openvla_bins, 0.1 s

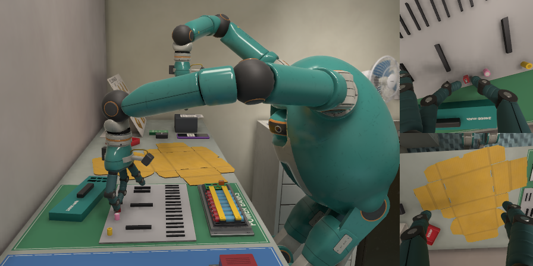R -66 -108 1293, -3 98 22, 10 22 -97, 126, tips 0 -75 146, 12 74 147, -12 74 147. L -192 165 870, -4 96 27, -28 25 -93, 59, tips 0 18 146, 12 -101 131, -12 -16 146. Base. Camera 386, 3 -98 -22

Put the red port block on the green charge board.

128 128 128 128 128 128 255 128 128 128 128 128 128 128 128 128 128 129 128 128 128 128 120 128 128 128 128 128 128 128 128 128 128 128 128
